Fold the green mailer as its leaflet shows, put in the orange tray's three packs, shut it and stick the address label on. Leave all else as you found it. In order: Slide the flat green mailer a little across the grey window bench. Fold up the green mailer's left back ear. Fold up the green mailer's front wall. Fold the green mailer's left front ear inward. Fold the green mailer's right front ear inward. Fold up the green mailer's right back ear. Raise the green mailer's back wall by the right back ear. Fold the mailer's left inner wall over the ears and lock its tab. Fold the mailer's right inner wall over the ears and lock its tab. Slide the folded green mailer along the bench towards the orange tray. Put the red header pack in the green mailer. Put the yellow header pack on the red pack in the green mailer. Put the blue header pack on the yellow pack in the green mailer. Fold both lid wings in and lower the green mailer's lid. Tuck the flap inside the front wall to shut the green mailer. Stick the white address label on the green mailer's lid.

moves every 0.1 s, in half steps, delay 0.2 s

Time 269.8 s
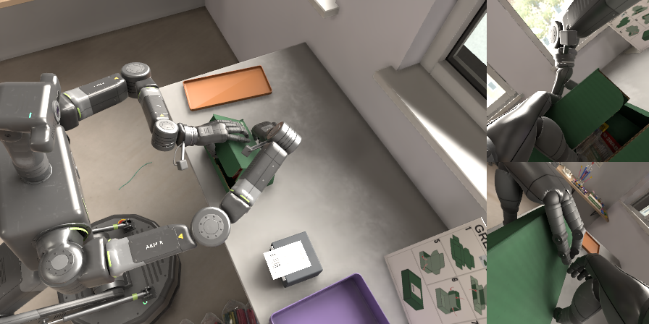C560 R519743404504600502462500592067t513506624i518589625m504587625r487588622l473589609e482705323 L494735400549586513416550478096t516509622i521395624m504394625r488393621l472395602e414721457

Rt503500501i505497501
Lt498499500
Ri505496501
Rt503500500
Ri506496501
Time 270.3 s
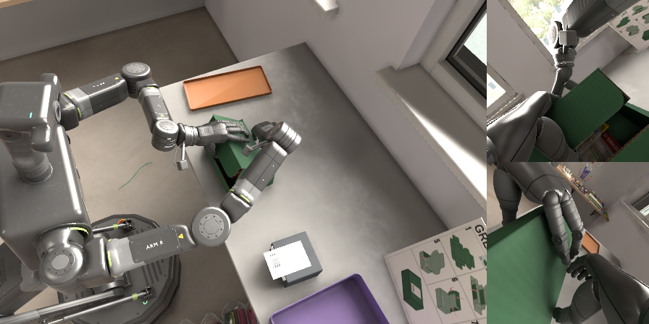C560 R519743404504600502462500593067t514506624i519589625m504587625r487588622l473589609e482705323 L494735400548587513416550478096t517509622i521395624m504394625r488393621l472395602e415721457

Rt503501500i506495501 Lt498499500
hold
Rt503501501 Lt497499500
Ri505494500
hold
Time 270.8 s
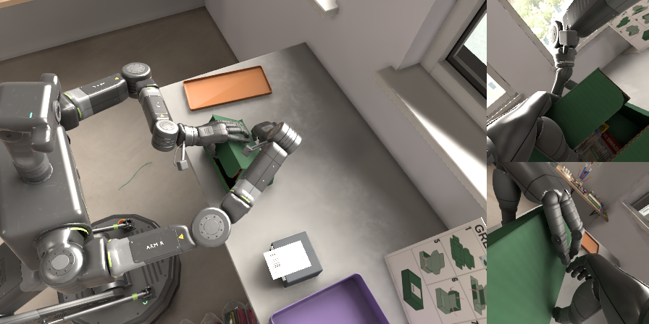C560 R519743404504600502462499593067t515506624i521589626m504587625r487588622l473589609e482705323 L494735399548587513416550478096t517509622i521395624m504394625r488393621l472395602e415721457

Ri504494500
Rt502502500i504494500
hold
Rt502503500i504493500
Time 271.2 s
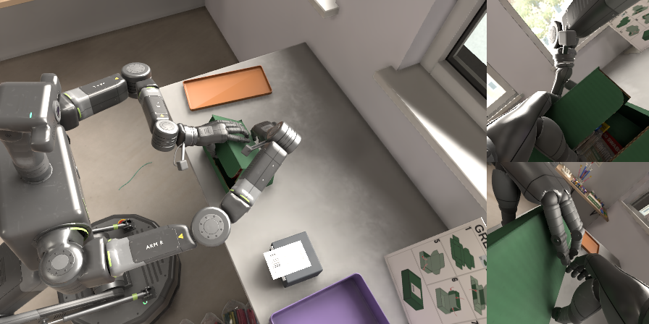C560 R519743405504600502462500593067t516505624i522588625m504587625r487588622l473589609e482705323 L494735400548587513416550478096t516509622i521395624m504394625r488393621l472395602e415721457

Rt501503500 L500498500500500500500
hold
Ri503492501
Rt501504501
hold
hold
Rt501505500i503492500
Ri503491500
Rt500505500
Ri502491500
Rt500506500
hold
Ri502490500
Rt500507500
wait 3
Rt500508501i503489500
hold
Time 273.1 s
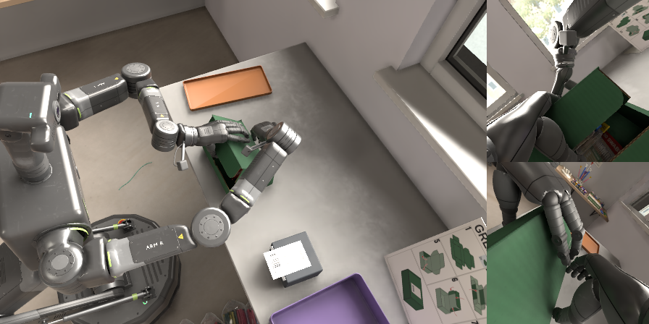C560 R519743404503600502462499593067t515505624i521588625m504587625r487588622l473589609e482705323 L494735399548587513416550478096t515509622i521395624m504394625r488393621l472395602e415721457

hold
hold
Rt500509500
Ri502488500
hold
Lt499499501
hold
Rt500510500
Lt499498500
Ri503487499
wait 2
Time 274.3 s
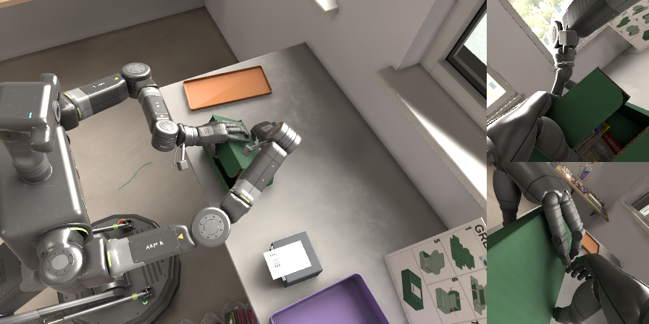C560 R519743404504600502462500593067t515506625i521588625m504587625r487588622l473589609e482705323 L494735399548587513416550478096t515509622i521395624m504394625r488393621l472395602e415721457

Rt500510500 Li500501500m500505500r500506500l501505503
Ri502490500 Li500504501m500517501r499514502l499512506
Li501517504m500517501r498517503l496515507
Li503517504m498511503r496517502l496515506
Ri503491501 Li502517503m498509503r497516501l497516504
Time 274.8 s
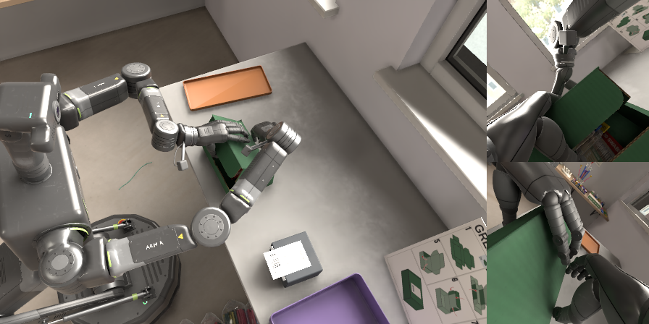C560 R519743404504600502463500593065t515506624i521585625m504587625r487588622l473589609e482705323 L494735399548587513416550478096t515509622i521396625m504400626r488399622l472400605e415721457

Li500518501m499509502r499515500l498516503
Li500518501m500512501r501513500l499516502
Ri502492500 Li500518500m501513499r502514499l502515500
Rt500497500i502494500 Li500518500m501514499r502515498l504514499
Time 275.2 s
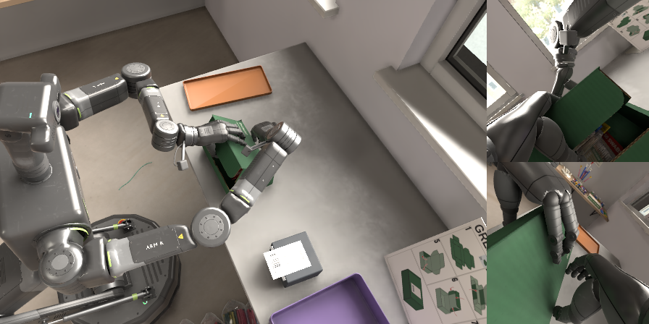C560 R519742404504600502462499593063t515508625i521585626m504587625r487588622l473589609e482705323 L494734400549586513417550478081t516509622i523412628m502414629r484418624l467421611e415721457

Rt500492500i501495500 Li499518499m501515498r502515497l505514498
Ri501496500 Li498517498m501514497r502515496l505514497
Rt500495500i500497500 Li497517498m501514497r502514497l505513497
Ri500498501
